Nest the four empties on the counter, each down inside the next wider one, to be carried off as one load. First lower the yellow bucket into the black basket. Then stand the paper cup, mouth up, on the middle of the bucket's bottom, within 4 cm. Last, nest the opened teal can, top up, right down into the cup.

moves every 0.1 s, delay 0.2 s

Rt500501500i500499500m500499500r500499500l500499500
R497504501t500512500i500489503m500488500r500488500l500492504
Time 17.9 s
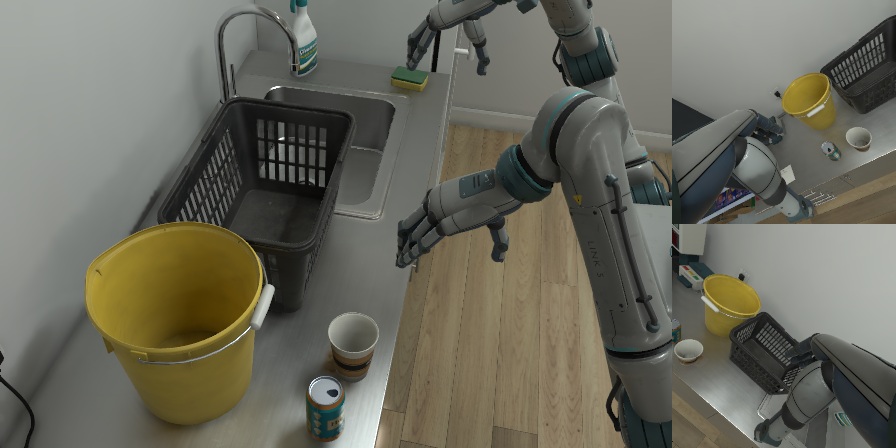C543 R547648502501600500400501510093t515490622i521603619m504605623r487605619l472601598e619663538 L539649400499600500600501491093t515510622i521397619m504395623r487394619l472398598e595669353

R491510503500501502500
R484519505500501503500t500511500i500492502m500489500r500490499
R477526508501502504500t500511500i500491502m500489500r500490499l501495502
R472532510501502505500t500511500i500488501m500488500r500488500l501494502
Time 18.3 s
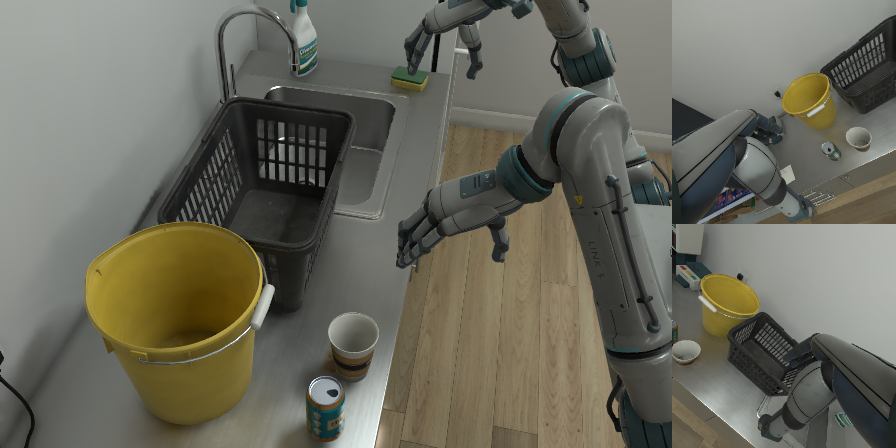C543 R545651503499600500401499511079t515500622i521594622m504595623r488594620l472595602e618664539 L539649400499600500600501491093t515510622i521397619m504395623r487394619l472398598e595669353

R469537510501502506500t500510500i500490501m500489500r500494500e490525518
R467539510501502506500t500507500i500495500m500495500r500494500l500495502e490526516
R466539510501503506500t500503500i500501500m500499500l500495502e492524514
R467539510500503506500t501506499i500494500m500496499l500494502e493522512
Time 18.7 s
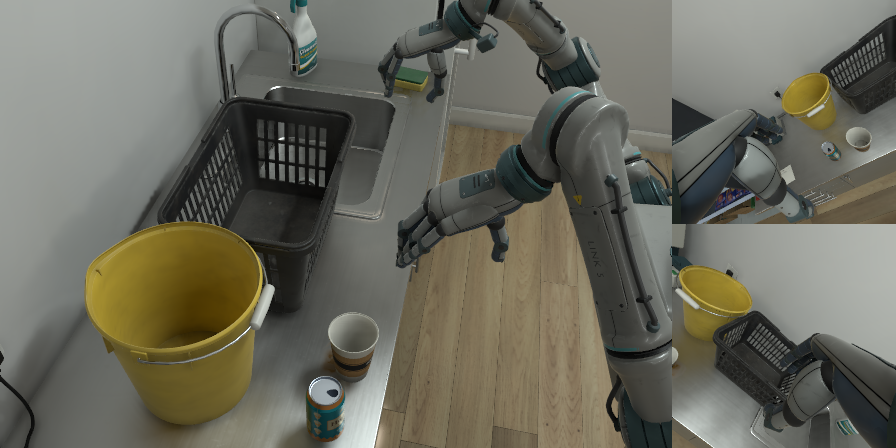C543 R532666507491600502401491513055t515512622i521582623m504582623r488584619l472589604e615672546 L539649400499600500600501491093t515510622i521397619m504395623r487394619l472398598e595669353

R467539510500502506500t500499500i500498500m500499500l500498500e494522511
R467540511501502507500t500500499i499500500m500499500l500498501e494521509
R467539510501503507500t501515496i500492499m500495499e494520508
R470536509501503506500t499500500i500501500m500499500e493517505
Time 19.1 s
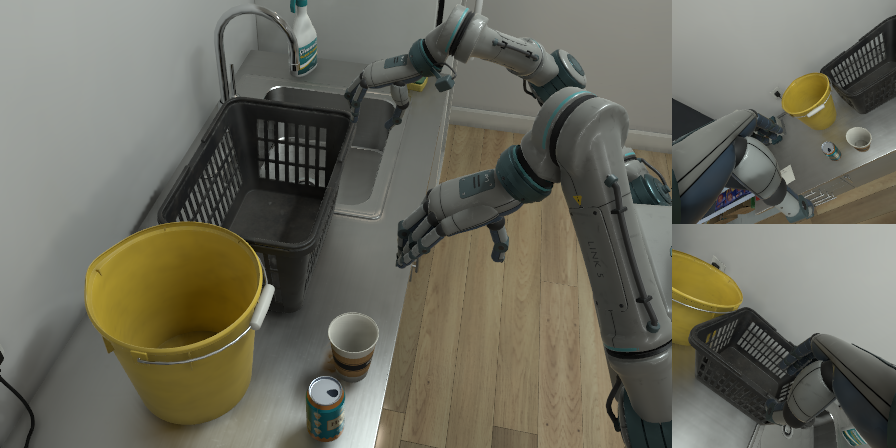C543 R515685512482598503403481517050t515515622i521580623m504580623r488581619l472584606e611684551 L539649400499600500600501491093t515510622i521397619m504395623r487394619l472398598e595669354

R473532508501502505500t500509499i500494500m500497500
R479525507501501504500t499491502i500504500m500504501
R486517505500501503500m500503500
R492510503500501502500
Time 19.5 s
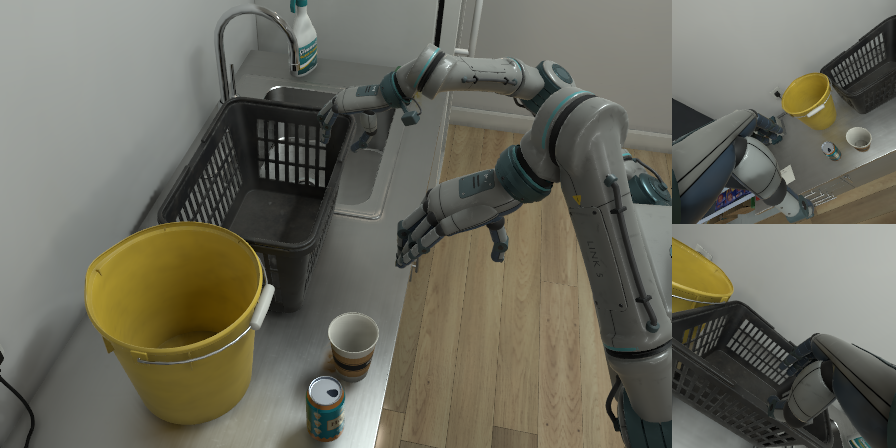C543 R504698515476597505405475519039t515522621i521576623m504577623r488581619l472582606e608689553 L539649400499600500600501491093t515510622i521397619m504395623r487394619l472398598e595669353

hold
hold
R500501499
R500508500
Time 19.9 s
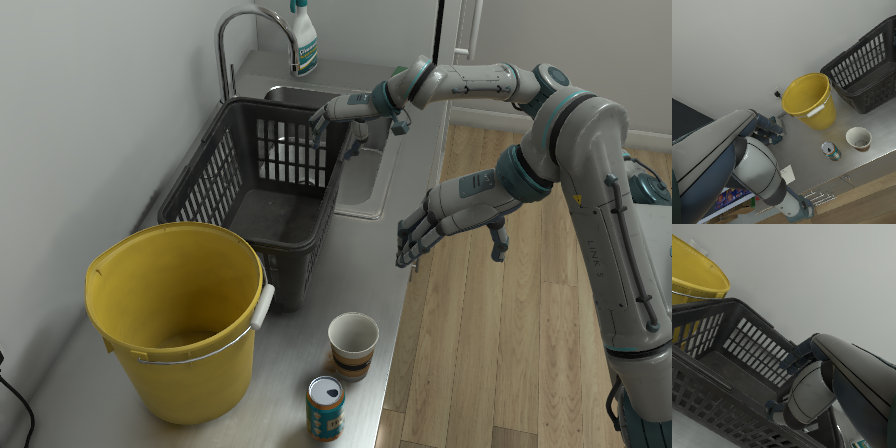C543 R501701516473596506406473520050t515515622i521580623m504580623r488581619l472582606e607691553 L539649400499600500600501491093t515510622i521397619m504395623r487394619l472398598e595669354

R500517500
R500526500
R500532499500499501500t500506500i500494500m500495500r500495500l500495501e504514508
R500531500e503515507
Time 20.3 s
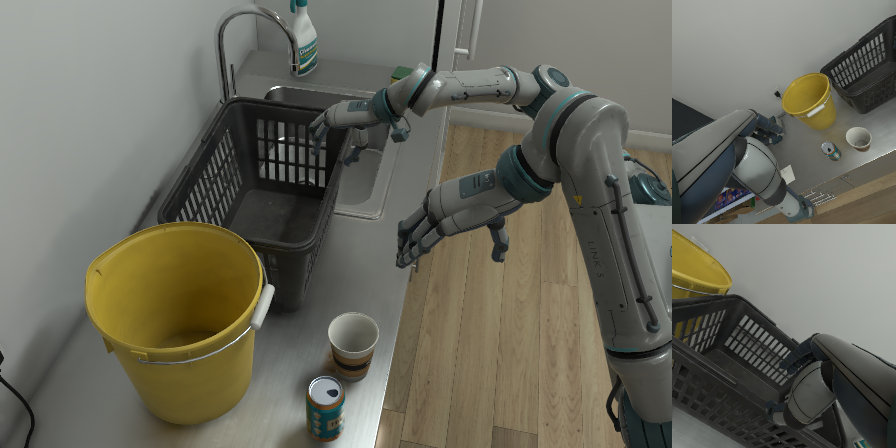C543 R501706516473596506406473520050t515515622i521580623m504580623r488581619l472582606e608692554 L539649400499600500600501491093t515510622i521397619m504395623r487394619l472398598e595669354

R499528500r500495500
R497525500m500499500r500497500l500498500
R496523500t501508498i500496500m500498500r500494500l500494501
R497519501t500503500i500496500m500496500
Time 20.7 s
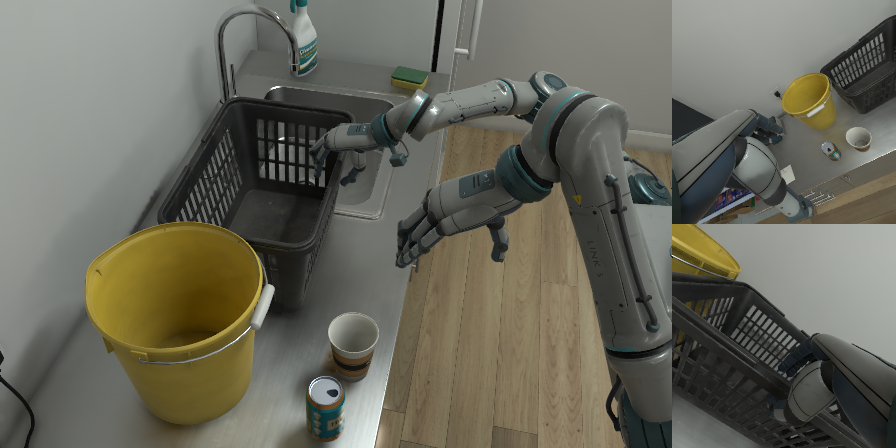C543 R501721515473596505406472519039t515521622i521574623m504575623r488576619l472577607e609698557 L539649400499600500600501491093t515510622i521397619m504395623r487394619l472398598e595669354

R498515501t500503500i500496500m500496500r500495500l500491500
R499508500t500502501i500496500m500496500r500495500l500496500
R499503500t500503500i500496500m500496500l500497500
Rt500504500i500496500m500496500r500495500l500495500
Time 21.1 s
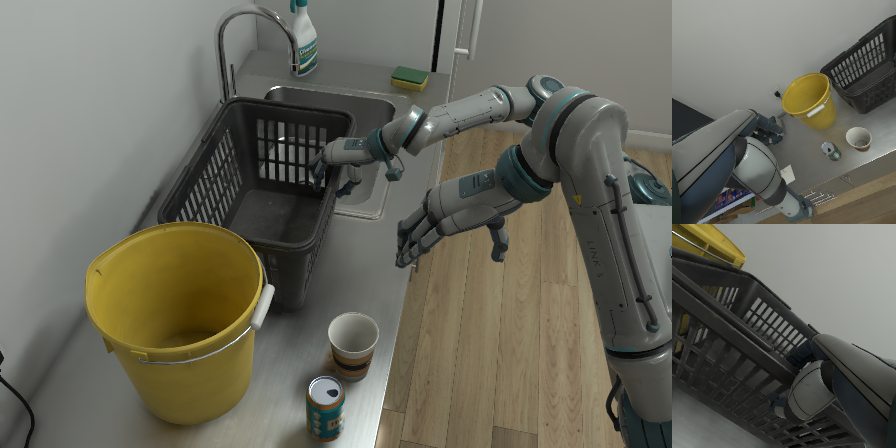C543 R500727516473596505406472519030t515525622i521569623m504571623r488569619l472569608e609700557 L539649400499600500600501491093t515510622i521397619m504395623r487394619l472398598e595669354

R500500500t500504500i500495500m500496500r500496500
Rt500504500i500495500m500496500r500496500l501494500
Rt500504500i500495499m500496500r500495500l501494500
Rt500504500i500495499m500496500l500494500
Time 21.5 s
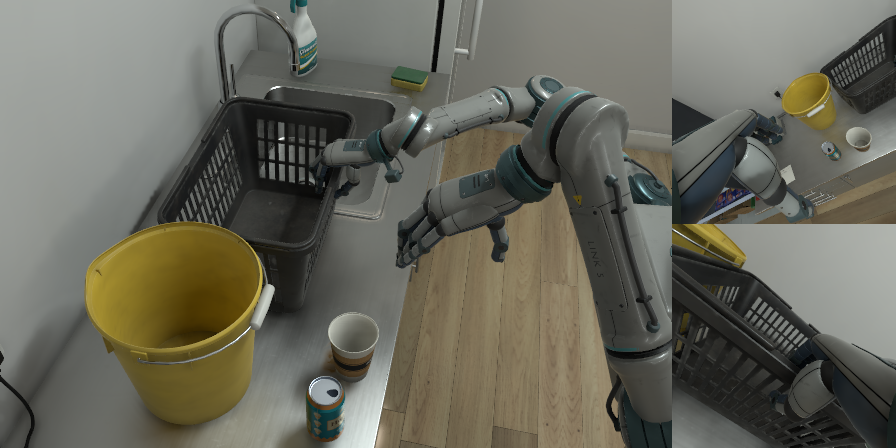C543 R500727516473596505406472519020t515530622i521564623m504566623r488564619l472564608e609700557 L539649400499600500600501491093t515510622i521397619m504395623r487394619l472398598e595669354

Rt500504500m500496500r500495500l500493499
Rt500504500i500499500m500496500r500495500l500494499
Rt500504500m500496500r500495500
Rt500504500m500496500r500495500
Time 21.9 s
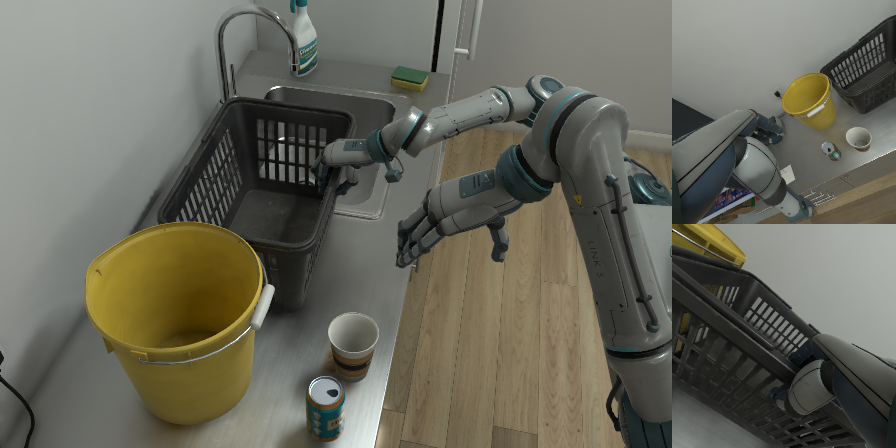C543 R500727516473596505406472519012t515534622i521559622m504562623r488559619l472556607e609700557 L539649400499600500600501491093t515510622i521397619m504395623r487394619l472398598e595669354

Rt499505500i500496499m500496500r500495500l500504501
Rt499500500m500496500
Ri500496499m500496500
Rm500496500r500500499
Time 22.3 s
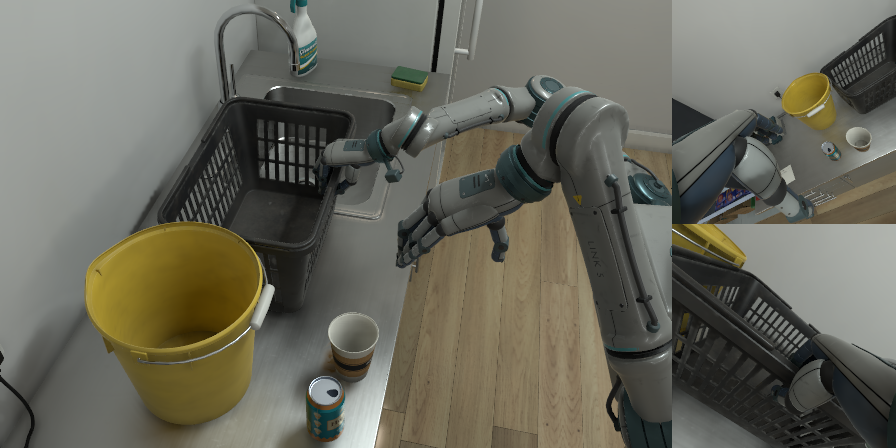C543 R500727516473596505406472519005t515537623i521557621m504556623r487553620l472557608e609700557 L539649400499600500600501491093t515510622i521397619m504395623r487394619l472398598e595669354

Ri500498499m500496500
Ri500498499
Ri500499500
Ri500506502m500500499r500501501
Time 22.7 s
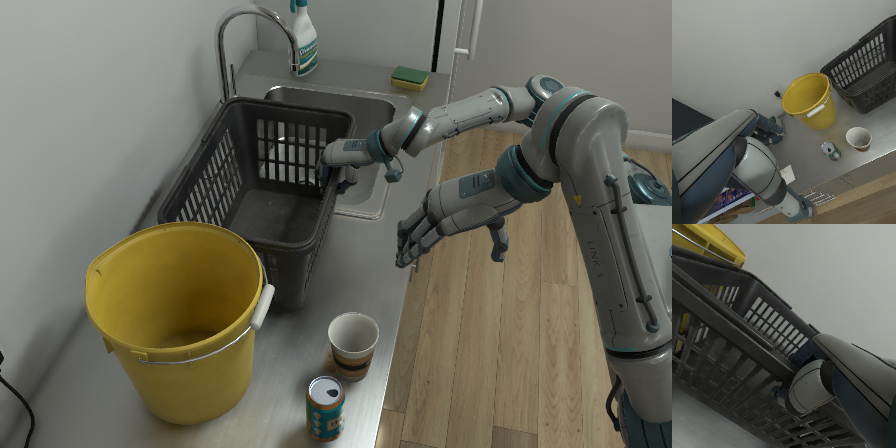C543 R500727516473596505406472519002t515536622i521554620m504552623r487553619l472559608e609700557 L539649400499600500600501491093t515510622i521397619m504395623r487394619l472398598e595669354

hold
Ri500497500
Ri500496499
Rm500501501
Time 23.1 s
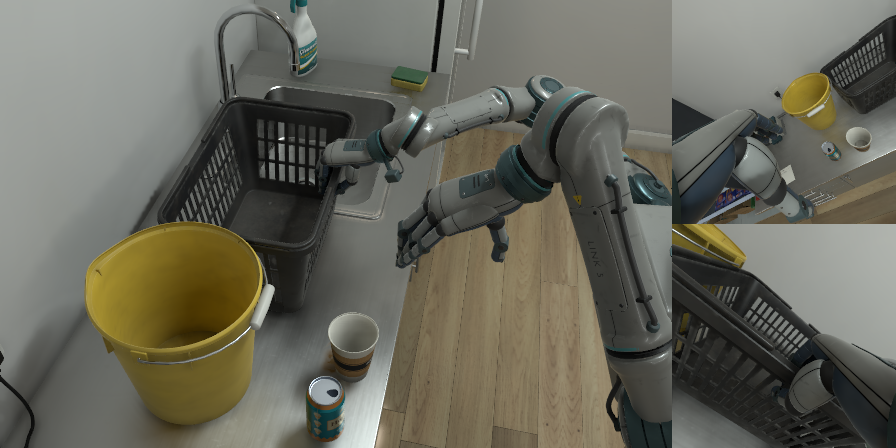C543 R500727516473596505406472519005t515536622i521558622m504553622r487554620l472559608e609700557 L539649400499600500600501491093t515510622i521397619m504395623r487394619l472398598e595669354

Rt501506498m500500501r500498499l500499500
Rt502515495i500495499m500497499r500497499l500498500
Rt503522490i499491497m500494497r501496499
Rt503524489i499490496r501497499
R502498500t503524489i499489496m501493497r501496498l501498500
R506496500
R510496499
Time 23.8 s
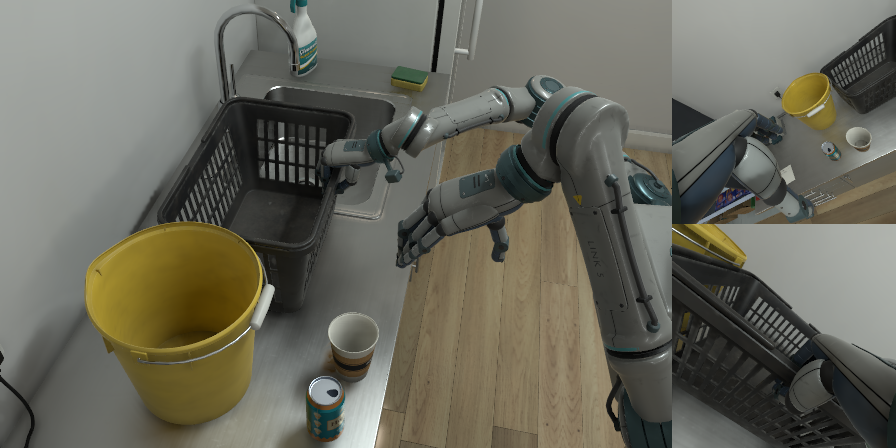C543 R500728516473596505406472519000t515539621i520553620m504552623r488553620l472557608e609700557 L539649400499600500600501491093t515510622i521397619m504395623r487394619l472398598e595669354

R513496498l500499500
R514497498
R513498498
R511498498
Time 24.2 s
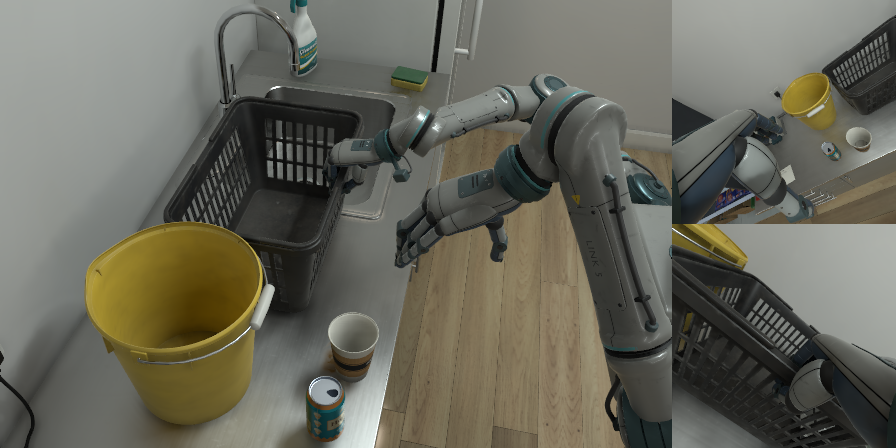C543 R505727515473596505406472519000t515539622i520553620m505552623r488552619l473556607e612700559 L539649400499600500600501491093t515510622i521397619m504395623r487394619l472398598e595669354

R509500499
R506501500
hold
R501498499r500498499l500499500
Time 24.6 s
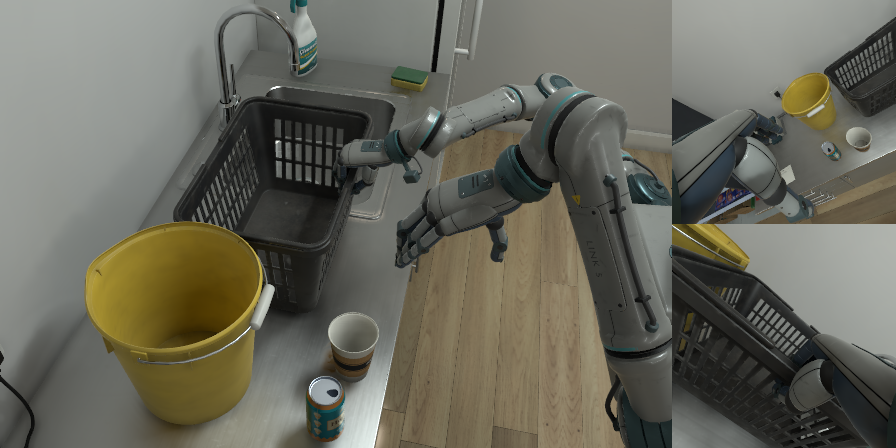C543 R509727515473596505406472519000t515539622i520553620m505552623r488552619l472555607e615701560 L539649400499600500600501491093t515510622i521397619m504395623r487394619l472398598e595669354

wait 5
R501498499
hold
hold
R501500500t502521490i500490496m500494497l501499500
Rt501510497i500496499m500497499r500499500
Rt500499500i500501500m500501500r500501500l500501500
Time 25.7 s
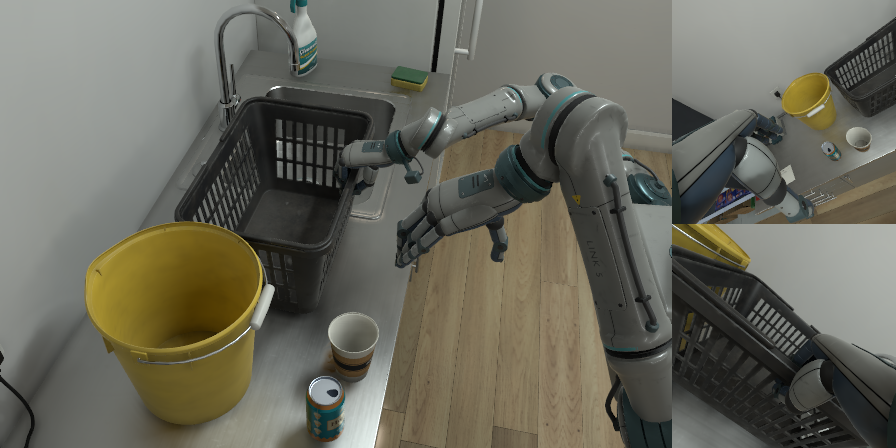C543 R509727514473596505406473519000t515539622i520553620m505552623r488553619l472555607e615701560 L539649400499600500600501491093t515510622i521397619m504395623r487394619l472398598e595669354

Rt500498500i500502501m500503500r500503500l499503501
Rt500496500i500504501m500505500r500504499l500504501
Rt500488499i500514502m500513500r500513500l499513501
Rt500476499i499520502m500523500r500524501l500520500
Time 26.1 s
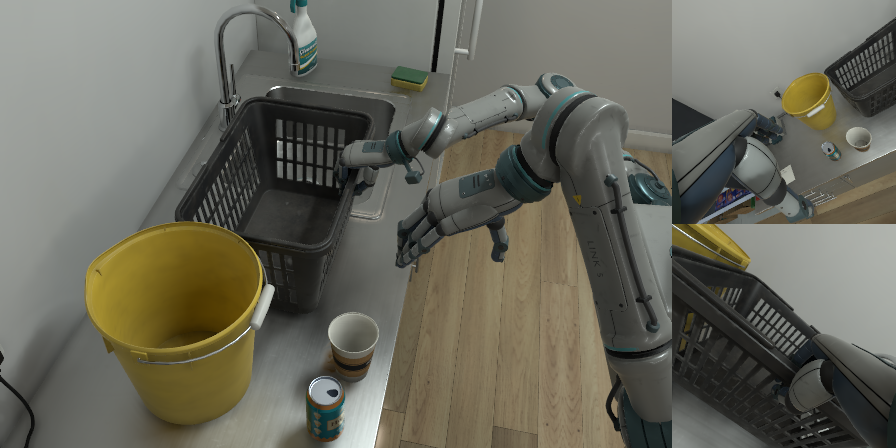C543 R509727514473596505406472519002t515537622i521554621m504554623r487554619l472556607e615701560 L539649400499600500600501491093t515510622i521397619m504395623r487394619l472398598e595669354

Rt500481500i500518501m500518500r500521501l500520499
Ri500514499m500514499r500514500
Ri500508499l500507499
Ri500504500
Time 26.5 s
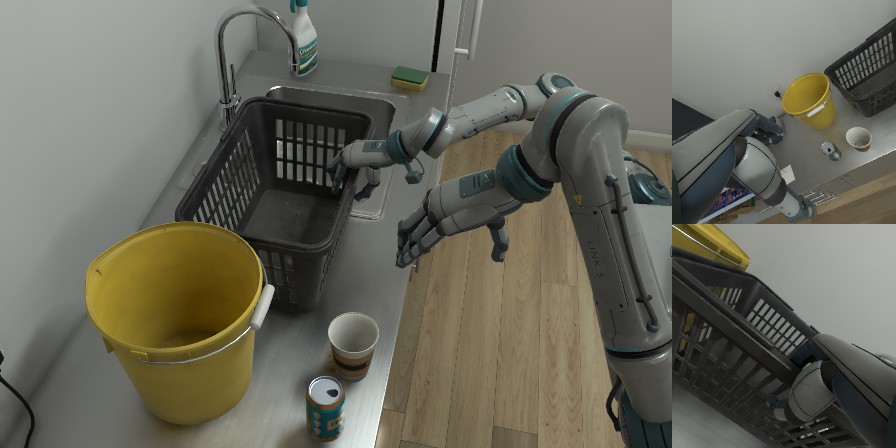C543 R509727515473596505406472519043t515517622i521574624m504575623r487577620l472577607e615701560 L539649400499600500600501491093t515510622i521397619m504395623r487394619l472398598e595669354

Rr500501500
hold
hold
hold
R501491499
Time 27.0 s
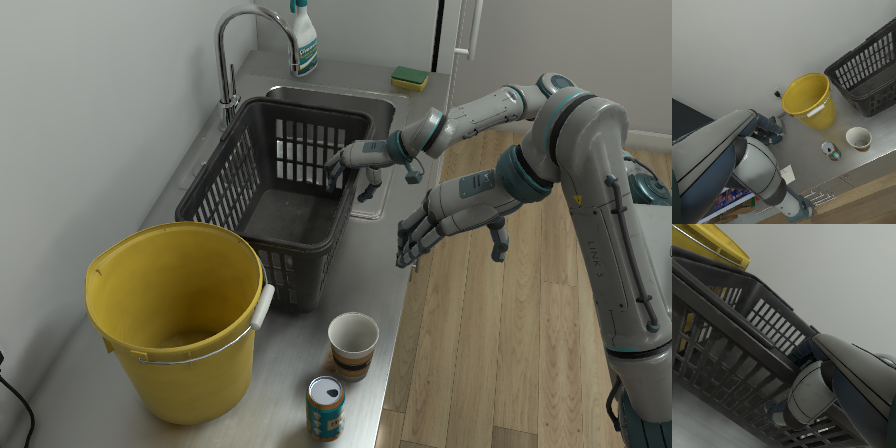C543 R509727515473596505406472519050t515515622i521580623m504580622r487580620l472581606e615701560 L539649400499600500600501491093t515510622i521397619m504395623r487394619l472398598e595669354

R503482499e499498499
R504473499
R505468499
R503460498
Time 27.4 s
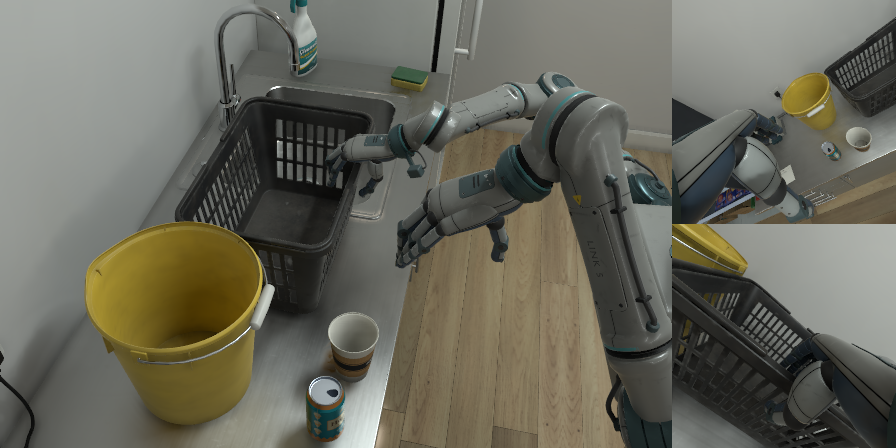C543 R510721514473596505406472519050t515515622i521580623m504580622r487580620l472582606e615700560 L539649400499600500600501491093t515510622i521397619m504395623r487394619l472398598e595669354

R501456497500499500500
R495454490500496500500
R489458480500494501500t500503500i500499500m500497501r500497500l500498500e482484484
R482469469500490502500e477489482
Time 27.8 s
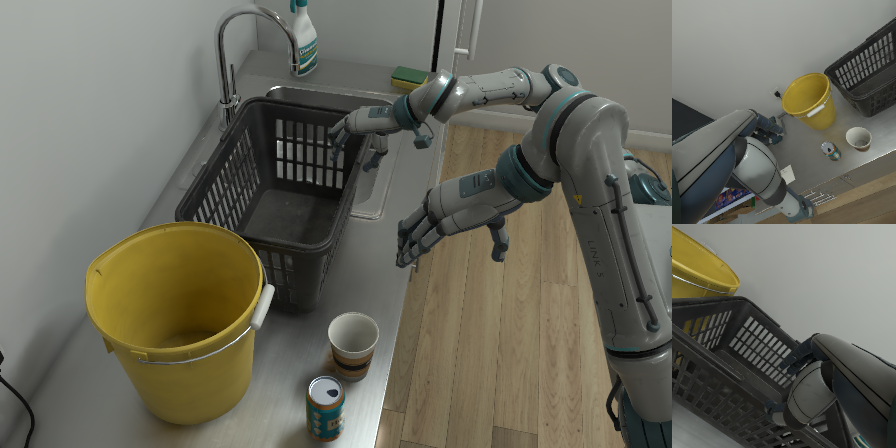C543 R510705513472596505406472518050t515515622i521580623m504580622r487580620l472582606e614694558 L539649400499600500600501491093t515510622i521397619m504395623r487394619l472398598e595669354

R476483461500487503500m500498500e475492480
R473494457499486503500i500499500e475496480
R472500456499486503500i500498500e475499479
R472503456499486504500e475502478
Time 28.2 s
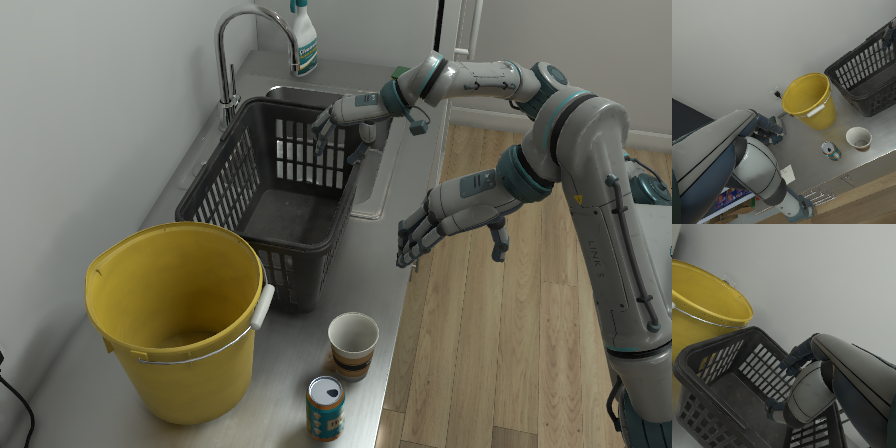C543 R500693496469595499405469500046t515518622i521579623m504577623r487578620l472579606e602688548 L539649400499600500600501491093t515510622i521397619m504395623r487394619l472398598e595669353

R472504456499486504500i500503500e476504477
R472503456499485504500i500499500e475505474
R472503456499485504500e475506471
R472504456499486504500e474507467
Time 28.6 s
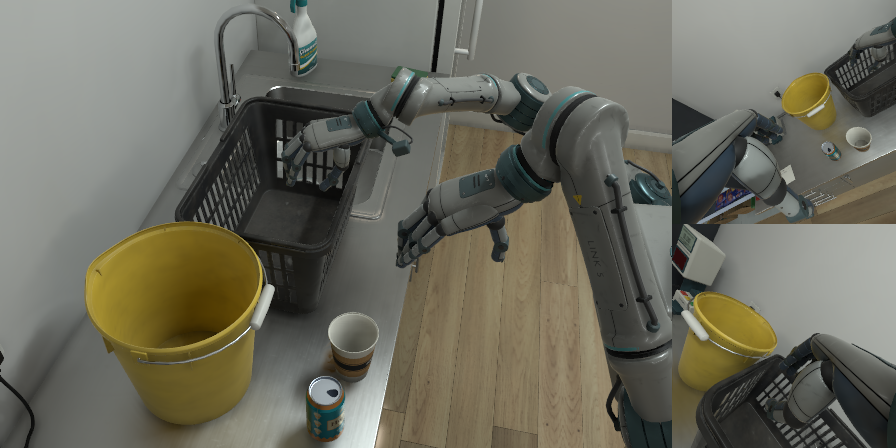C543 R490693479466594492408465483045t515518622i521579623m504577623r487578620l472579606e594689540 L539649400499600500600501491093t515510622i521397619m504395623r487394619l472398598e595669354

R473503457499486504500e475507464
R475503461499487503500e480507464
R479503467499489503500e484506466
R484503476500492503500e489506473
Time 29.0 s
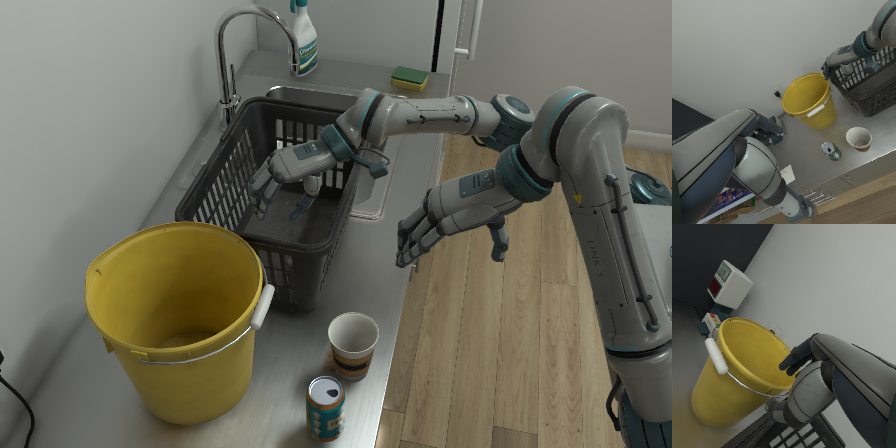C543 R478694460465592484415461464044t515518622i521577623m504577623r487578620l472580606e583691525 L539649400499600500600501491093t515510622i521397619m504395623r487394619l472398598e595669354

R490502485500495502500
R495501493
hold
hold
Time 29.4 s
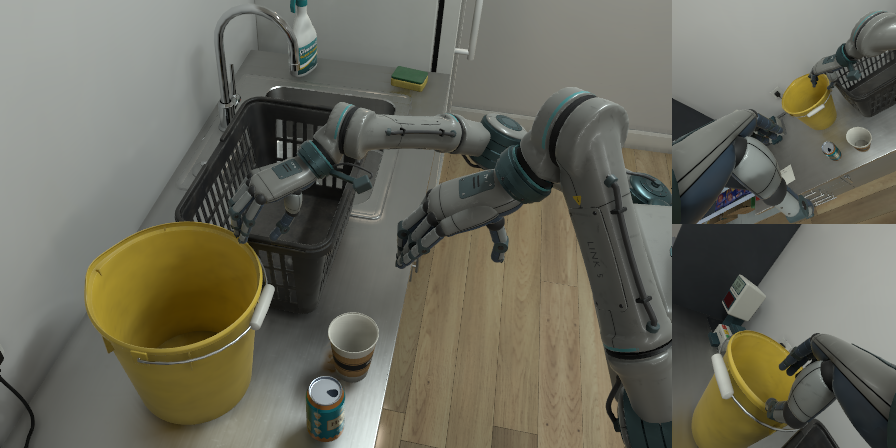C543 R472695450464591480421459455044t515518622i521577623m504577623r487578620l472580606e578693512 L539649400499600500600501491093t515510622i521397619m504395623r487394619l472398598e595669353

hold
R499508500
R498517500
R496527501
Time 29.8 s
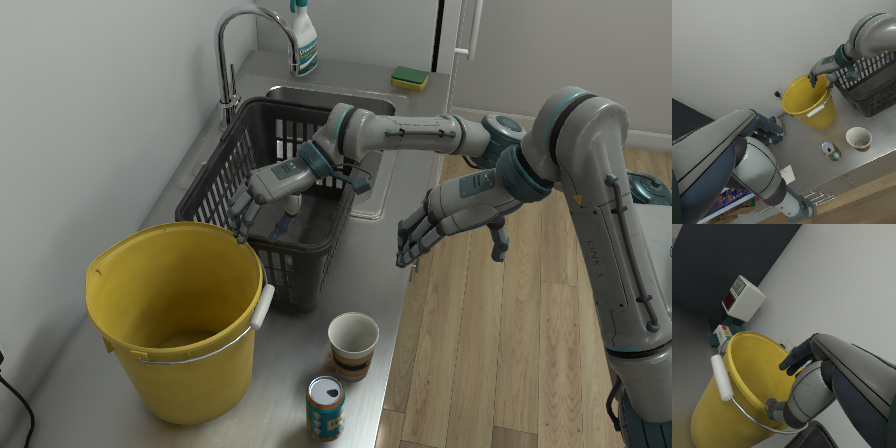C543 R472695450464591480421458455044t515518622i521577623m504577623r487578620l472580606e578693512 L539649400499600500600501491093t515510622i521397619m504395623r487394619l472398598e595669353

R495534501i500497500r500497500l500497501
R495533500t500507499i500493499m500498500e498516507
R495530499t500503500i500498500m500497500e497517504
R495527498t500509499i500495500
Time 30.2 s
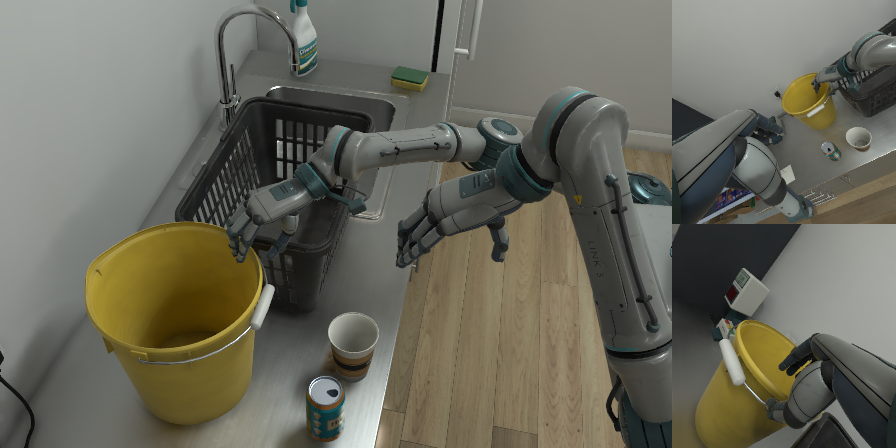C543 R470709450464591480421459455042t515519622i521574623m504577623r487576620l472578607e577699516 L539649400499600500600501491093t515510622i521397619m504395623r487394619l472398598e595669353

R495525498t501514496i500490498m500496499r500494500l500494500
R496521498t502523493i500484497m500493499r500492500l500493500
R497516498t499500501i500496500m500496500r500496500l500496500
R498510499t499490504i500503502m500495501r500494500l500497500
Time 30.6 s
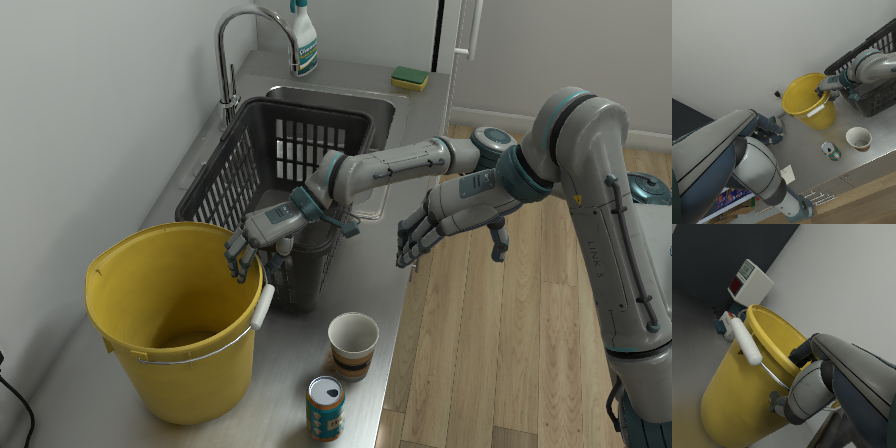C543 R469719449464591480421458455018t516534618i521563621m504572622r487570620l472572608e576704516 L539649400499600500600501491093t515510622i521397619m504395623r487394619l472398598e595669353

Ri500508501
Ri500506500m500496500
Ri500503500m500495500r500494500
R500499500t500499500m500495500r500494500
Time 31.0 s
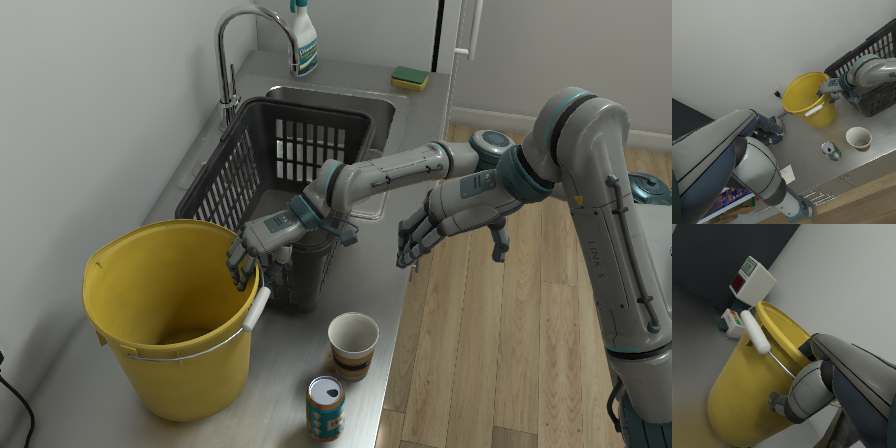C543 R468722449464591480421459455027t515526622i521568623m504567623r487565620l472570608e576705516 L539649400499600500600501491093t515510622i521397619m504395623r487394619l472398598e595669353

Rm500496500r500494500
Rm499495500r500494500
Rm499495500r500494500
Rm500495500r500494500
